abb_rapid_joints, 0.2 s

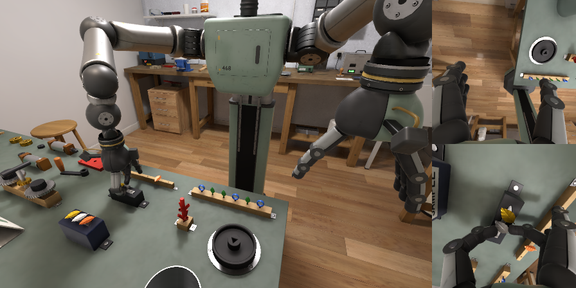R joints 101 32 -117 88 -69 10 -64, 583 -218 46, 1 0 -100, -88 -48 -1, 16, tips 0 -19 128, 23 86 141, 0 14 129, -23 83 143. L joints 129 33 -134 81 -76 34 -140, 602 315 243, 0 0 -100, 0 -100 0, 126, tips 0 76 145, 23 -74 147, 0 -74 147, -23 -74 147. Torso joints 691. Base. Camera 912 215 454, -81 -33 -49, -37 93 -2
T_ROB_R: MoveAbsJ [101.0,32.4,-117.2,87.7,-68.6,9.7,-63.6], vmax, fine, tool0;
T_ROB_R: g_MoveTo 15.8;
T_ROB_R: Set_thumb [0.0,-19.2,127.9];
T_ROB_R: Set_index [23.0,86.4,141.4];
T_ROB_R: Set_middle [0.0,14.3,128.7];
T_ROB_R: Set_ring [-23.0,83.3,142.7];
T_ROB_L: MoveAbsJ [129.2,33.1,-133.5,81.2,-75.9,34.5,-140.1], vmax, fine, tool0;
T_ROB_L: g_MoveTo 126.1;
T_ROB_L: Set_thumb [0.0,75.7,144.9];
T_ROB_L: Set_index [23.0,-74.1,146.5];
T_ROB_L: Set_middle [0.0,-74.1,146.5];
T_ROB_L: Set_ring [-23.0,-74.1,146.5];
Set_torso [691.1];
Set_base [0.0,0.0,0.0];

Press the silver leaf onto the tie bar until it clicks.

T_ROB_R: MoveAbsJ [101.0,32.5,-117.2,87.6,-68.6,9.8,-63.7], vmax, fine, tool0;
T_ROB_R: g_MoveTo 21.9;
T_ROB_R: Set_thumb [0.0,-23.2,127.8];
T_ROB_R: Set_index [23.0,86.1,141.6];
T_ROB_R: Set_middle [0.0,16.2,128.6];
T_ROB_R: Set_ring [-23.0,83.6,142.6];
